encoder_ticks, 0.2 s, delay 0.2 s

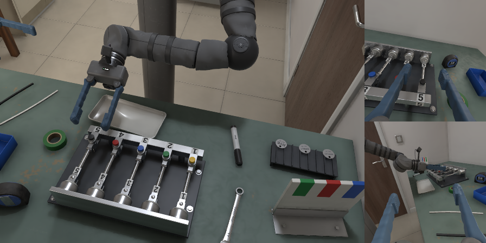R joints 8 65 -23 95 -49 78 -121, 451 -270 158, 16 98 -8, 99 -16 -2, 124. L joints 56 27 -88 112 22 -111 -52, 611 74 124, 94 10 -32, 11 -99 0, 65. Camera 1017 443 738, -61 -19 -77, -34 94 4
2137,2786,1785,3126,1495,2941,667,124,2688,2352,1043,3325,2295,782,1457,65

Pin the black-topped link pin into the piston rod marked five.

2138,2786,1785,3126,1495,2941,667,124,2665,2339,1189,3449,2563,591,1430,124
